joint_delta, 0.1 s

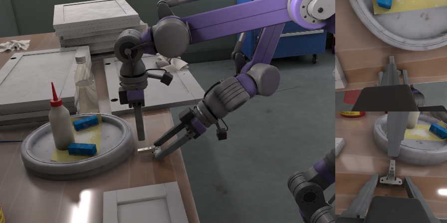R joints -30 44 137 -47 39 55, 604 94 738, 82 -2 -57, -2 -100 0, 58. L joints -7 55 89 -1 80 6, 647 94 787, 0 0 -100, -2 -100 0, 0. Torso joints 234. Camera 634 1002 1276, -6 -90 -43, -99 10 -8

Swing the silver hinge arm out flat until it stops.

R499498500500501500500 L500499499500500495540
